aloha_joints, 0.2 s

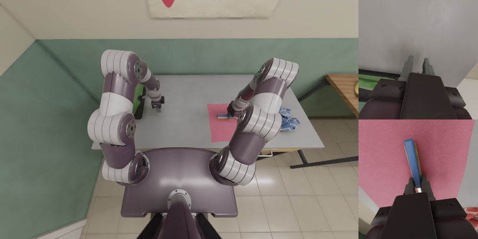R joints 25 48 9 103 0 19 -115, 422 -357 824, 1 0 -100, 100 0 1, 21. L joints -8 31 23 98 0 28 -83, 448 135 884, 1 0 -100, -100 1 -1, 28. Torso joints 705. Base. Head 0 62. Camera 7 -1 1561, 47 0 -88, 0 -100 0
[-0.135, 0.538, 0.395, 1.719, 0.005, 0.480, -1.447, 0.30, 0.437, 0.837, 0.158, 1.799, 0.007, 0.336, -2.013, 0.22, 0.705, 0.000, 0.000, 0.000, 0.001, 1.083]

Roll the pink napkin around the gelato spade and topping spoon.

[-0.135, 0.538, 0.396, 1.719, 0.005, 0.480, -1.447, 0.30, 0.441, 0.821, 0.168, 1.823, 0.007, 0.319, -2.016, 0.00, 0.705, 0.000, 0.000, 0.000, 0.001, 1.083]
